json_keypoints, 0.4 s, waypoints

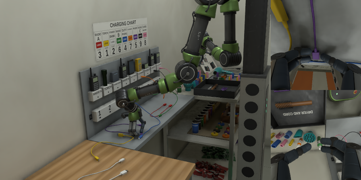R 338 -489 218, 23 1 -97, 0 100 1, 21, tips 0 -19 129, 12 19 131, -12 19 131. L 405 352 2, -21 3 -98, -6 -100 -2, 21, tips 0 19 129, 12 -18 130, -12 -19 131. Base. Camera -281 1555 646, 48 -83 -27, -87 -49 -6
{"right": {"points": [310.9, -489.3, 335.2, 338.1, -509.0, 218.2, 338.1, -468.3, 218.4], "thumb": [0.0, -19.3, 129.1], "index": [11.5, 18.6, 130.6], "middle": [-11.5, 18.5, 130.9]}, "left": {"points": [429.7, 348.8, 119.4, 403.3, 332.0, 1.7, 405.8, 372.7, 2.4], "thumb": [0.0, 19.4, 129.3], "index": [11.5, -18.1, 130.2], "middle": [-11.5, -18.7, 130.9]}, "base": [0.0, 0.0, 0.000]}

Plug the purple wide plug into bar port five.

{"right": {"points": [310.8, -489.7, 335.1, 338.0, -509.5, 218.1, 338.0, -468.6, 218.3], "thumb": [0.0, -19.0, 129.3], "index": [11.5, 18.8, 130.5], "middle": [-11.5, 18.5, 130.8]}, "left": {"points": [431.4, 348.9, 113.9, 404.6, 331.8, -3.7, 407.2, 373.3, -2.9], "thumb": [0.0, 19.7, 129.5], "index": [11.5, -19.1, 131.1], "middle": [-11.5, -18.9, 131.6]}}
